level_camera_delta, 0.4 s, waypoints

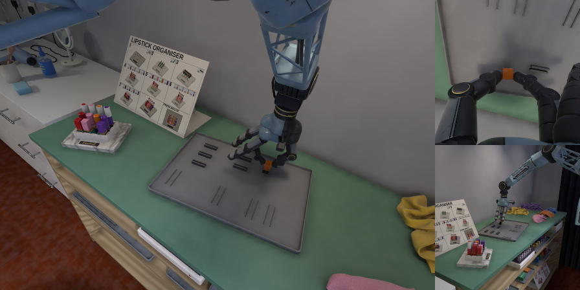R 203 500 527, 0 100 3, -97 -1 26, 18, tips 0 -21 176, 30 118 163, 0 20 178, -30 119 161. Camera 581, 5 65 76, 100 -8 0

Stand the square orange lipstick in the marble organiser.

R508501529500500500497t500501500i500503497m500499499r500500500
